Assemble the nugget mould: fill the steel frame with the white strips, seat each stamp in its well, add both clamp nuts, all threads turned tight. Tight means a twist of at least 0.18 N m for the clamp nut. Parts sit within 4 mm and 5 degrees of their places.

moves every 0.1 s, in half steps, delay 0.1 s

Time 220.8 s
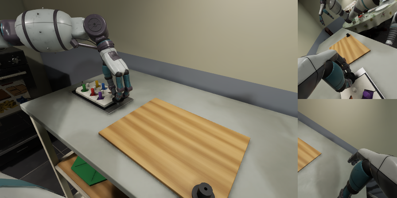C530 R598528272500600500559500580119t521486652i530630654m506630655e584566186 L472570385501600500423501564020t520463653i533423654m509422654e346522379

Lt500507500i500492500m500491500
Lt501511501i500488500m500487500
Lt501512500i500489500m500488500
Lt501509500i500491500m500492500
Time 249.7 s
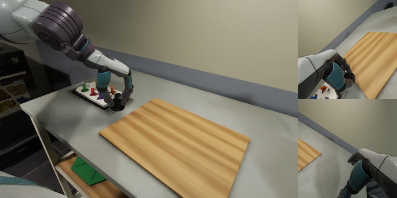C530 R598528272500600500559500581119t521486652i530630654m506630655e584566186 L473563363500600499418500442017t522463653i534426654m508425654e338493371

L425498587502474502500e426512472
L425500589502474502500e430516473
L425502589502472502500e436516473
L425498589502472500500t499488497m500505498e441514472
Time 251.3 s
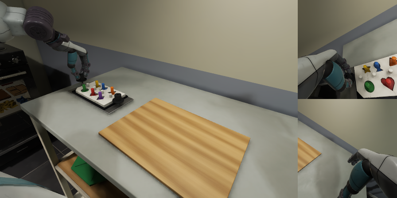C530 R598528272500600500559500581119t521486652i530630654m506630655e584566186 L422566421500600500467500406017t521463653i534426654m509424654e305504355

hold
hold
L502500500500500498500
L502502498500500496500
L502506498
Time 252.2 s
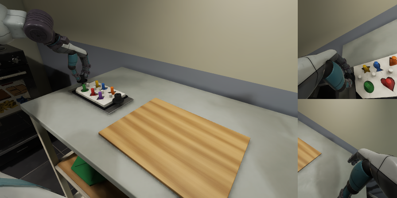C530 R598528272500600500559500580119t521486652i530630654m506630655e584566186 L423568421502600500467501406017t521463653i534426654m509424654e305505355

L500506500
L500508500
L500508500
L500508500
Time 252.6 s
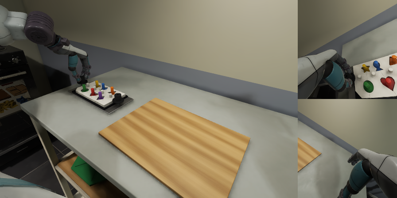C530 R598528272500600500559500580119t521486652i530630654m506630655e584566186 L423570421502600501467501406017t521463653i534426654m509424654e305506355

L500508500
L500506500
L500504500
hold
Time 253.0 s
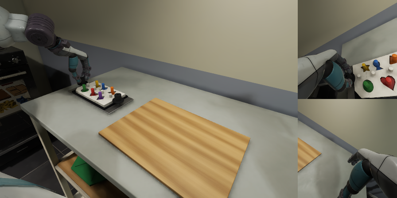C530 R598528272500600500559500581119t521486652i530630654m506630655e584566186 L423571421502600501467501406017t521463653i534427654m509424654e305507355

hold
L500504500500510500500
L502504500500522500500
L502502500498528502500
L500502500498528502500e493498493
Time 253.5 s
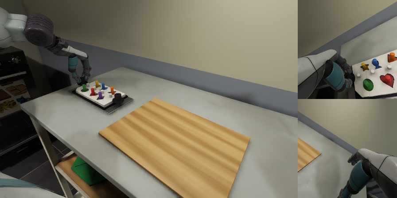C530 R598528272500600500559500581119t521486652i530630654m506630655e584566186 L423571421501600501458501409016t521463653i534427654m508424654e303508355

L502502500500528502500
L502502498502526502500
L500504500500518500500
hold
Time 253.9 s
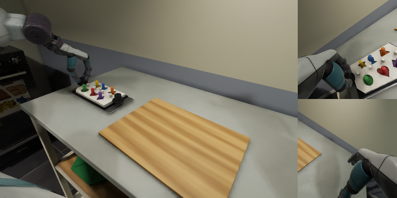C530 R598528272500600500559500581119t521486652i530630654m506630655e584566186 L423571421500600501442500419016t521463653i534427654m508424654e302508353

hold
L502502500
Lt501491498i499504499m500504499
Lt500497500i500501500m500501500
Lt500501500i500499500m500499500
hold
Li500499500m500499500
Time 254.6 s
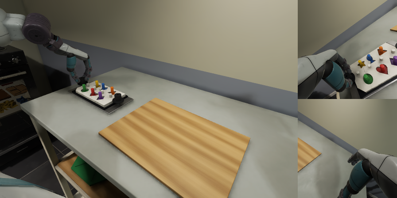C530 R598528272500600500559500580119t521486652i530630654m506630655e584566186 L423571421500600500441500420019t521464653i534426654m508423654e302508353

L500502500t500501500i500499500m500499500
Lt500502500i500497500m500497500
Lt500507500i500491500m500492500
Lt501510500i500487500m500488500
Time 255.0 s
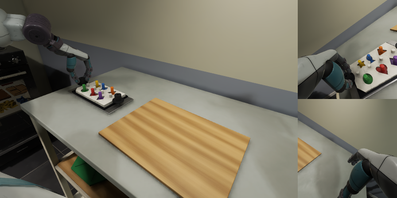C530 R598528272500600500559500580119t521486652i530630654m506630655e584566186 L423571421500600500441500420026t521468653i534422654m508419654e302508353

Lt501511500i500486500m501488500
Lt500508500i500489500m501491500
Lt500504500
Lt500501500
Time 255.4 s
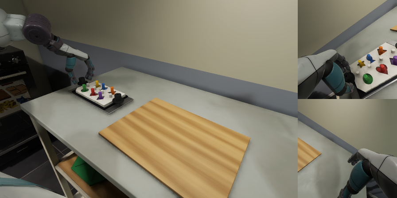C530 R598528272500600500559500580119t521486652i530630654m506630655e584566186 L423571421500600500441500419051t521478653i534407654m509406654e302508353

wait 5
L502500502
L504498504
L503498508
L505498511
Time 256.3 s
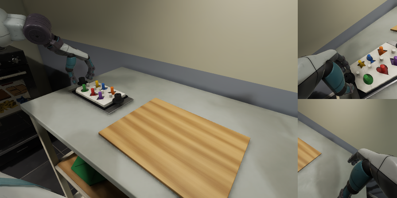C530 R598528272500600500559500580119t521486652i530630654m506630655e584566186 L423571422500600500441500419052t521478653i534406654m509406654e302508354

L505498513
L502498524
L498500540
L504500545
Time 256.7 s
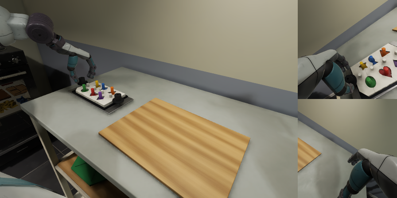C530 R598528272500600500559500580119t521486652i530630654m506630655e584566186 L424570426500600500441500419053t522480653i534406654m509406654e304508356

L512502541e526494519
L527502531t500493500e532488521
L538500518t503491500
L540500498t505490500
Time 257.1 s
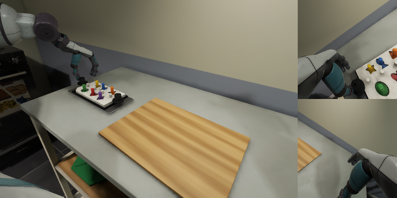C530 R598528272500600500559500581119t521486652i530630654m506630655e584566186 L426571433500600500441500420056t516483653i534406654m509406654e310507359

L536500480t508493500
L522502466t509499500
L506502460t507504501
L488502463t503506501
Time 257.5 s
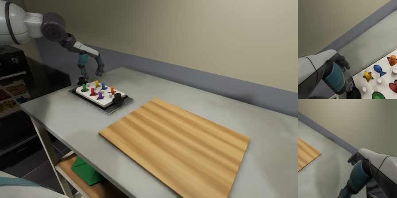C530 R598528272500600500559500580119t521486652i530630654m506630655e584566186 L432570429500600500440500420045t524471652i534406654m509406654e312506361

L475502469t500507501e472498479
L463502484t498506501
L462500500t496506500
L468502517t494505500
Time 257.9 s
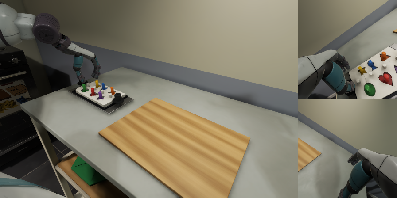C530 R598528272500600500559500580119t521486652i530630654m506630655e584566186 L427571424500600500441500419051t528477654i534406654m509406654e306507356

L479502530t492502500
L494502538t492499500
L510500539t494495499
L527500531t497493499
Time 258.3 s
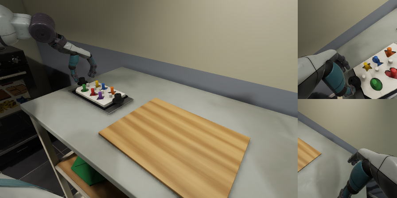C530 R598528272500600500559500581119t521486652i530630654m506630655e584566186 L424571431500600500441500419059t518485653i534406654m509406654e306508357

L538500518t500491499e536488524
L540500500t504491500
L536498484t507493500
L523500468t510498501
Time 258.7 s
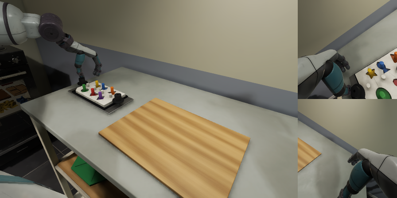C530 R598528272500600500559500580119t521486652i530630654m506630655e584566186 L430571433500600500440500420047t514474652i534406654m509406654e312506361

L508502459t510503501
L488502461t507507502
L473502467t503509502
L463502484t499510501e468504477
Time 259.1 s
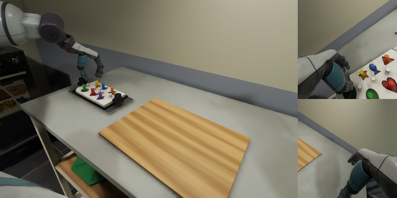C530 R598528272500600500559500580119t521486652i530630654m506630655e584566186 L431570426500600500441500420045t527472653i534406654m509406654e309507359

L462504500t497507500e472502479
L468502517t495505500
L479500530t493502500
L496502538t494498500
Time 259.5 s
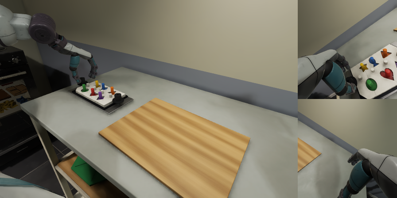C530 R598528272500600500559500581119t521486652i530630654m506630655e584566186 L424571426500600500441500419057t525483654i534406654m509406654e305508356

L512502539t496496500
L527500529t498493499
L536500518t500491499
L540500500t504490500e526488517
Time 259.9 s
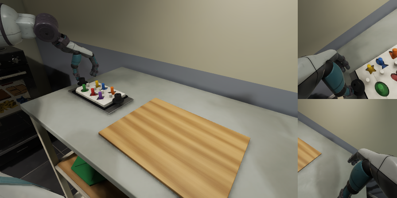C530 R598528272500600500559500581119t521486652i530630654m506630655e584566186 L426571433500600500441500420058t515484653i534406654m509406654e310508359

L536500482t508492500
L524500466t510496501
L508500459t510502501
L488502461t507507501
